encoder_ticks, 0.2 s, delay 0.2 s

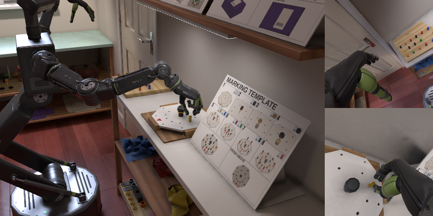R joints 68 64 -41 57 59 -67 7, 565 -626 80, 7 -4 -100, 92 -38 8, 14, tips 14 32 124, 24 62 125, 6 62 125, -10 41 61, -22 40 55. L joints 146 51 -79 119 114 -106 73, 288 174 343, 0 0 -100, -100 0 0, 96, tips 15 12 123, 21 -106 124, 4 -106 125, -13 -107 122, -28 -104 102. Torso joints 326. Base. Camera -25 -1737 685, 35 84 -42, 92 -38 0
2825,2781,1579,2700,2725,1281,2133,14,14,32,124,24,62,125,6,62,125,-10,41,61,-22,40,55,3715,2624,1150,3399,3348,840,2877,96,15,12,123,21,-106,124,4,-106,125,-13,-107,122,-28,-104,102,326,0,0,2048

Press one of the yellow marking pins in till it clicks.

2825,2779,1579,2694,2724,1285,2130,4,15,38,124,24,55,125,6,56,125,-10,40,66,-21,39,59,3715,2624,1150,3399,3348,840,2876,96,15,12,123,21,-106,124,4,-106,125,-13,-107,122,-28,-104,102,327,0,0,2048
